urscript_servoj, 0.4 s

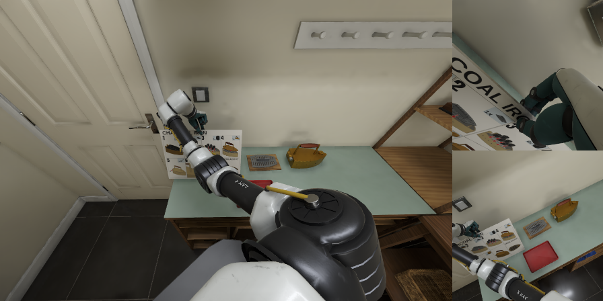R joints 52 4 59 -27 -96 26, 595 -358 274, -32 -12 -94, 73 -67 -16, 0, tips 15 39 124, 23 51 125, 6 53 125, -10 43 56, -22 42 51. Torso joints 458. Base. Camera 54 -57 761, 53 -46 -72, -66 -75 0
servoj([0.9125, 0.0753, 1.0249, -0.4663, -1.6812, 0.4501])
rq_move(255)
set_thumb([0.015, 0.039, 0.124])
set_index([0.023, 0.051, 0.125])
set_middle([0.006, 0.053, 0.125])
set_ring([-0.010, 0.043, 0.056])
set_little([-0.022, 0.042, 0.051])
set_torso([0.458])
set_base([0.000, 0.000, 0.0000])

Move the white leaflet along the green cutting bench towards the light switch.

servoj([1.0322, 0.1077, 0.7404, -0.4461, -1.5192, 0.4981])
set_thumb([0.018, 0.058, 0.117])
set_index([0.021, 0.040, 0.120])
set_middle([0.006, 0.047, 0.122])
set_ring([-0.010, 0.044, 0.055])
set_base([0.000, 0.000, 0.0001])
